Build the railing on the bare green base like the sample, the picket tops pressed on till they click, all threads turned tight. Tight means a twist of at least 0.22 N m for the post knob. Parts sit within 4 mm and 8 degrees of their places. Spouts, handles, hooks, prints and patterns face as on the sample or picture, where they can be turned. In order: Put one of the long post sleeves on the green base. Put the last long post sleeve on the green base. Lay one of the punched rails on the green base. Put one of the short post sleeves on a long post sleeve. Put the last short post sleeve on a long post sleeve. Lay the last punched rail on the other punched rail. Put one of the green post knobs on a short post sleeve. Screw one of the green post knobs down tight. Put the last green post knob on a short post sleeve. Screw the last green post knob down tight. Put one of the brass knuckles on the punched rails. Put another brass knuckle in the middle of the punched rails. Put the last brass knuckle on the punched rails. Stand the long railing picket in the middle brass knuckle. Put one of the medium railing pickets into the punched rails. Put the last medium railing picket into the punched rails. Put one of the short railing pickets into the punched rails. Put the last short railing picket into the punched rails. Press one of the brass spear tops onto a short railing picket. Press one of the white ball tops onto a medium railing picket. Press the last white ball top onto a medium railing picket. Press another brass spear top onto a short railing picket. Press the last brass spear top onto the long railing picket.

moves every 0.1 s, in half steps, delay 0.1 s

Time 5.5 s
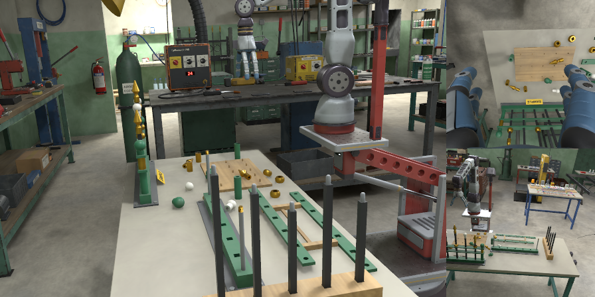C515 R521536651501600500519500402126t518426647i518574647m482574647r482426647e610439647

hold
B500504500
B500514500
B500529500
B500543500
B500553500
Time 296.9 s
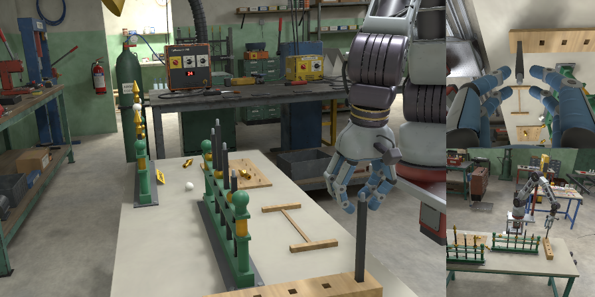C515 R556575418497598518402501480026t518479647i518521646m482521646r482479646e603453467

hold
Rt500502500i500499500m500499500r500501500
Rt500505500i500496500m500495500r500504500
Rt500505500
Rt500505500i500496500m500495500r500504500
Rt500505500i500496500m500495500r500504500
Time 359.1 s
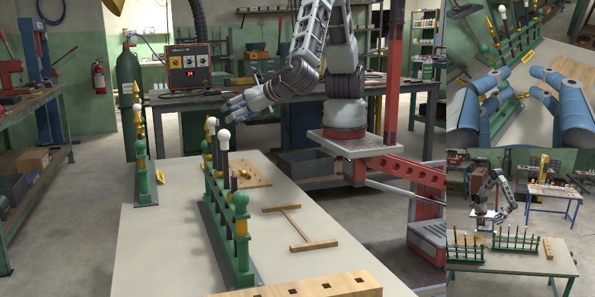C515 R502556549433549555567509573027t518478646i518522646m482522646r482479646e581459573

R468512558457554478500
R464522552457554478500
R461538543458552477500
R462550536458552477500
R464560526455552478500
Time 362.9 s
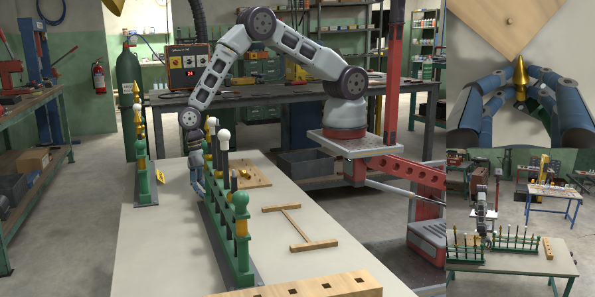C515 R483624561522596486581473448017t518484647i518517647m482517647r482485647e528490592

Rt500513495i500482492m500483493r500516492
Rt500519492i500473488m500475488r500524488
Rt500514494i500479491m500480491r500519491
Rm500481492
Rm500482492
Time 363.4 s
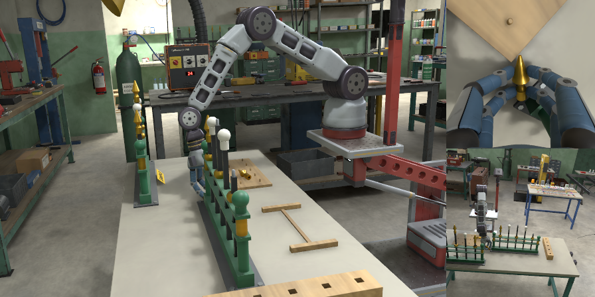C515 R483624561522596485581473448014t519485646i518516646m482515646r482487646e528490592

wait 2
R495474502
R493442508
R503406510503492508500t500515493i500478490m500481491r500520490
R518384509507480514500i500477489m500479490r500521489
R529370507510470517500t500517492i500474488m500477489r500524488
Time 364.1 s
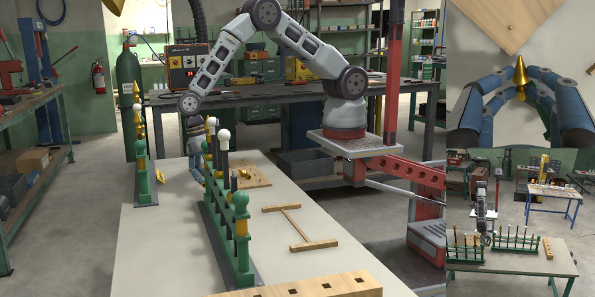C515 R483609563519597488584477451014t519485646i518516646m482515646r482487646e532483594

R535372505514464519500t500519491i500471486m500474487r500526486
R540370503519458523500
R542372497522454526500
R543376483523448529500
R545386464527442530500
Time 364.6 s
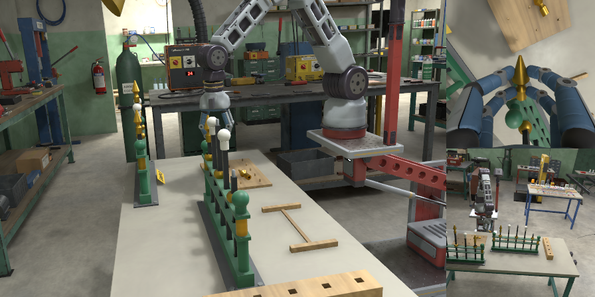C515 R492574563499600507599502484014t519486646i518515646m482514646r482487646e559459597

R543406442529438529500
R540428421530438527500
R538454405531438525500
R534474395533438526500
R529490389535440527500
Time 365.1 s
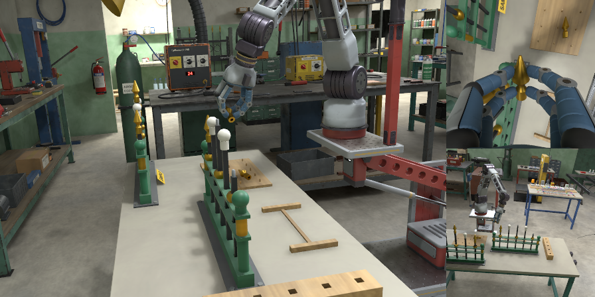C515 R502554544464591523587523544014t519486646i518515646m482514646r482487646e580450593

R528498386536442529500
R526502386535442531500
R528504382535442531500
R529502378533444535500
R529504374530446538500
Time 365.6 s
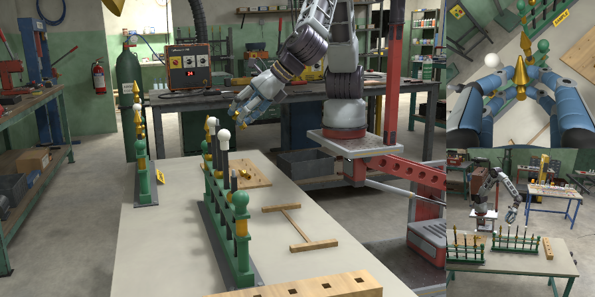C515 R508553513429567521543518589014t519486646i518515646m482514646r482487646e586457574

R528502371527448539500
R528504371524452538500
R527502373520456536500
R524502372514462534500
R509502370506468533500
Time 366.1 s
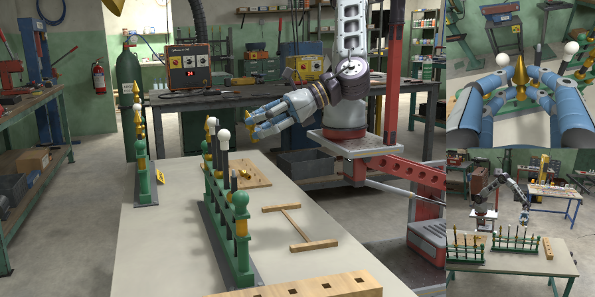C515 R515553477407536496496501600014t519486646i518515646m482514646r482487646e593469555

R489504377501476530500
R451504407496486526500
R422506443494496521500
R428520475495500513500
R460532493
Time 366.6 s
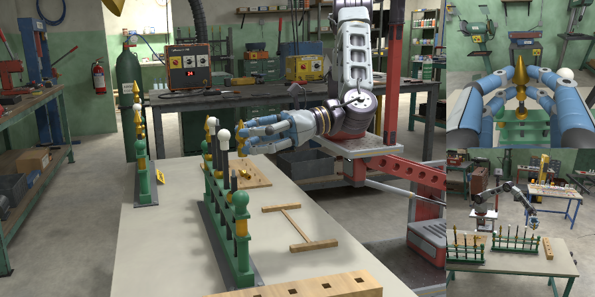C515 R505554452403514482482498598014t519486646i518515646m482514646r482487646e590489539

R482522501
R492508503500502500500
hold
R497500501
hold
R497502501
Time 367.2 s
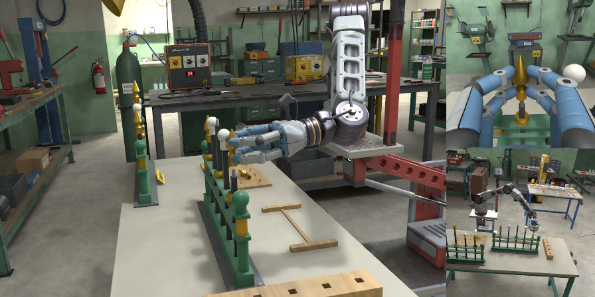C515 R502558451402513483483499598014t519486646i518515646m482514646r482487646e586494537

R499506502499500497500
R500510500
R500508500501500498500
R500510500
R499510502
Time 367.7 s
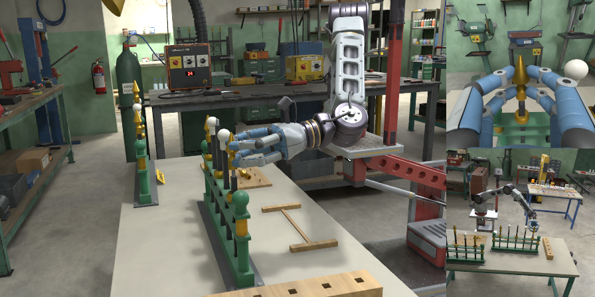C515 R502560452402514483483499598014t519486646i518515646m482514646r482487646e586495537

R500512500
R500510500
R500510500
R500508500
R500506500
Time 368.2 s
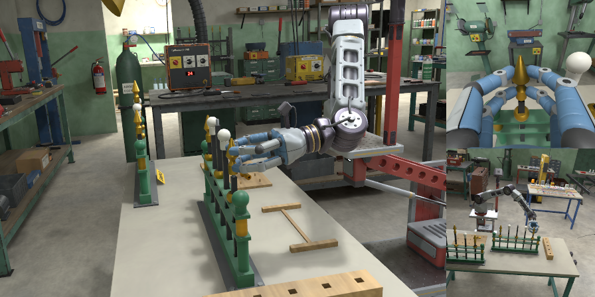C515 R502563452402514483483499598014t519486646i518515646m482514646r482487646e586496536

hold
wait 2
R500500500
R500504500
R500508500
R500508500
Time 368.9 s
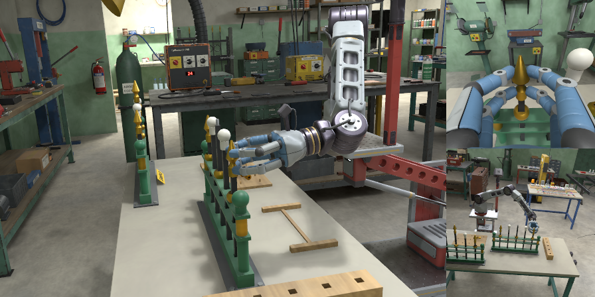C515 R502564452402514483483499598014t519486646i518515646m482514646r482487646e586497536

R500510500
R500512500
R500516500
R500518500t499519491i501471485m501475488r501526487
R499522502
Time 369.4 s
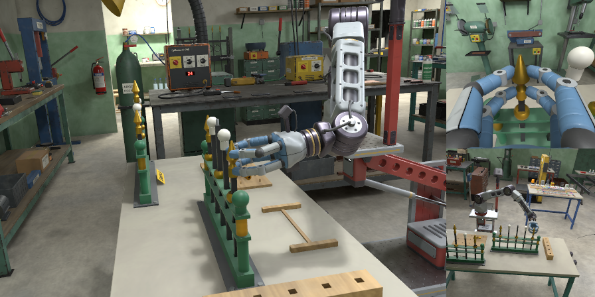C515 R502564452402513483483499598014t519485646i518516646m482514646r482487646e586498535

R499524502
R499528502m500474487r500526486
R500530500
R500532500
R500502500501500498500
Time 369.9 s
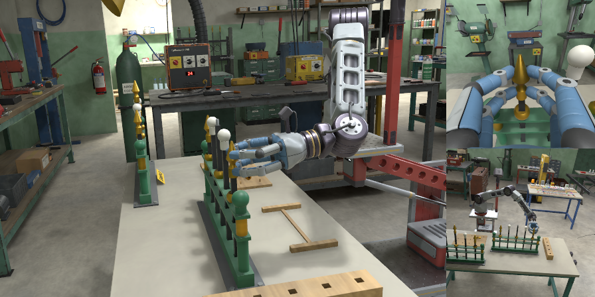C515 R502565452402512483483500599014t519485646i518516646m482514645r482487646e586499535

hold
hold
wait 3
R499498502501500498500
R499492502
R500492500
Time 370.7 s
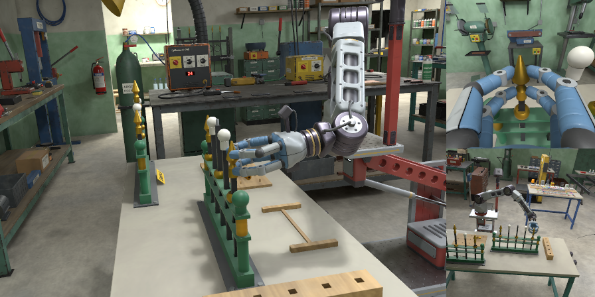C515 R502564452402514483483499599014t518485646i518515646m482514646r482487646e586498535

hold
R500496500
hold
hold
R500502500
R500504500t500514494i500478490m500480491r500520491
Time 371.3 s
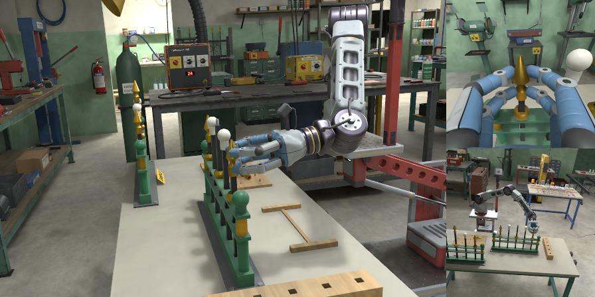C515 R502564452402514483483499599014t518486646i518515646m482514646r482487646e586497536

R500504500t500505498i500492497m500493497r500507497
Rt500499500i500501500m500501500r500499500
hold
Rt500499500
Ri500500499m500500499r500500499
Rt500497500i500502500m500502500r500498500
Rt500493500i500507500m500507500r500492500
Rt500489500i500510500m500512501r500487500
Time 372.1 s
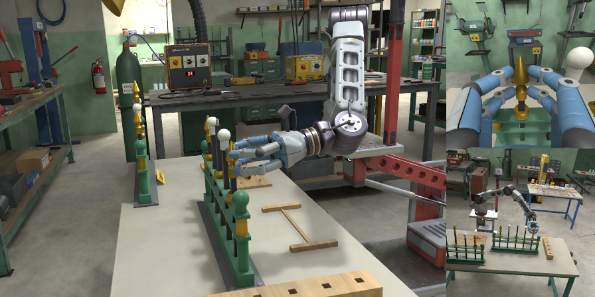C515 R502564452402514483483499599019t518482646i518518646m482517646r482484646e586497535

Rt500492500m500509501r500489501
hold
Rm500502500
R504500501
R526498506
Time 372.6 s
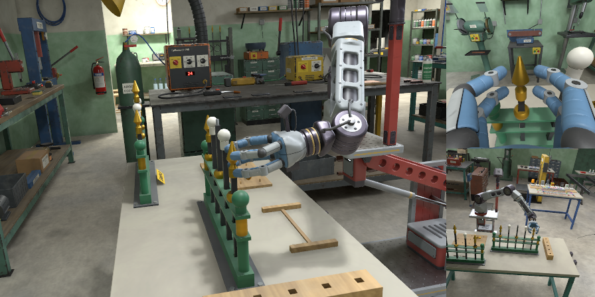C515 R502564452402514483483499599039t518472646i518528646m482527647r482472647e586497535

R545496516503500499500
R546506553510500491500
R530520592516502483500t500501500i500499500m500499500r500502500
R514528616516506476500t500504500i500495500m500495500r500505500
R505534621513510473500r500505500
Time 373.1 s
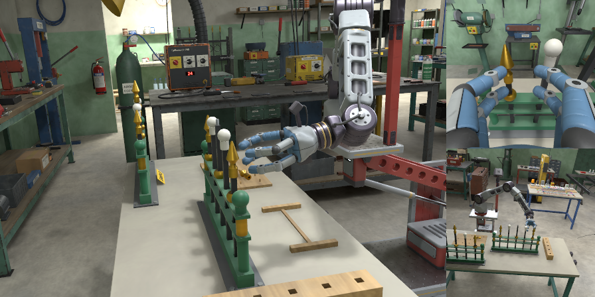C515 R511566463403521484483494598039t518473646i518528646m482528646r482472647e590487540

R502534624508514469500t500504500
R500532623503518465500t500505499i500493498m500493498r500508498
R500532623500522463500t500501500i500499500m500499500r500501500
R501534621496524462500t500504499i500494499m500494499r500507498
R501534621491528462500t500499501i500502501m500502501r500497501
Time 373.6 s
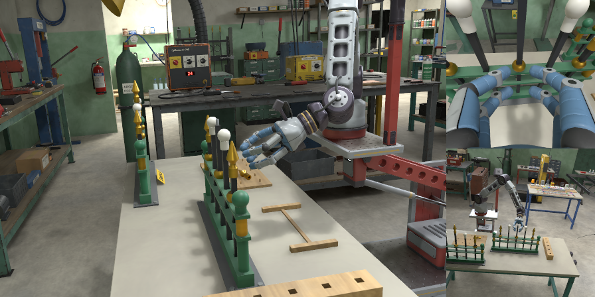C515 R512575496412548498493492599025t518479646i518521645m482520645r482480646e588471555

R498532622490530461500
R498532622487532462500r500496501
R499532620484536465500t500499500
R501532621481540467500
R501532621480542468500
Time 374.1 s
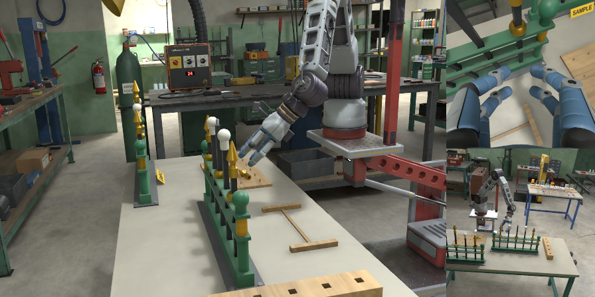C515 R513585529435575512520502598028t518478647i518522646m482522646r482478647e582460571

R499534620480544470500
R499534620480546475500
R500534623483548478500
R500534623484548481500
R500534623485548483500
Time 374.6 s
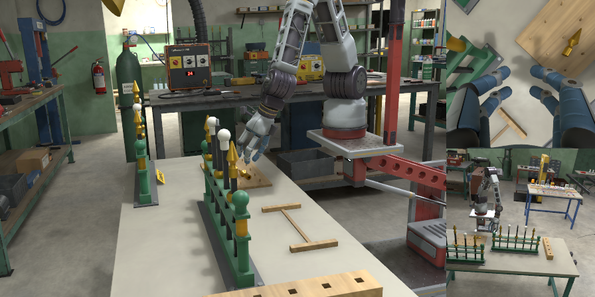C515 R514594562462591517560510580028t518478646i518522646m482522646r482478647e573455587

R499534620487546484500
R499534610493542486500
R499536594496536490500
R497540561499522493500
R494542530
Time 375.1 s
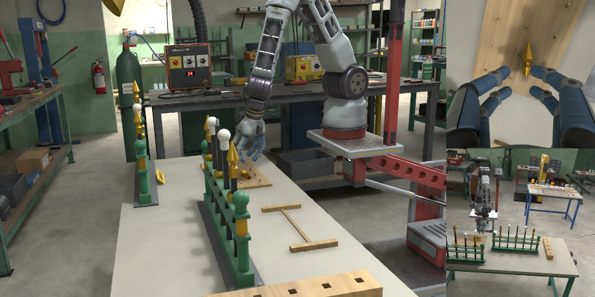C515 R515604593482597518587507548028t518478646i518522646m482522646r482478647e562456600

R497528507503502499500
hold
hold
hold
R498500499
hold
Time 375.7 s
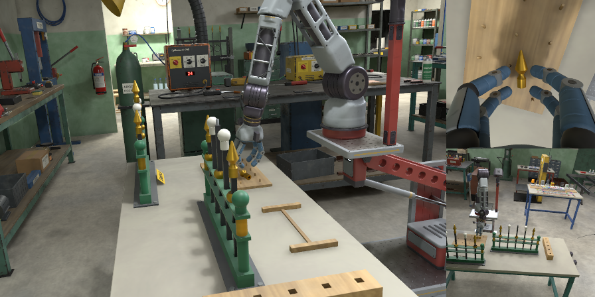C515 R515609597484597519589506544028t518478646i518522646m482522646r482478647e556459599

R497500501
hold
R498500499
hold
hold
R501516503498500499500
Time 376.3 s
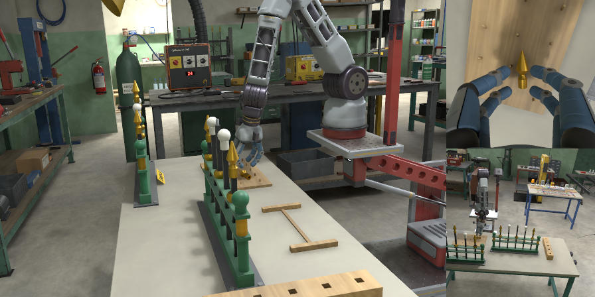C515 R514609597484597519589506545028t518478646i518522646m482522646r482478647e556459599

R500530504
R500538506498502499500
R497538507
R495536507
R496528505
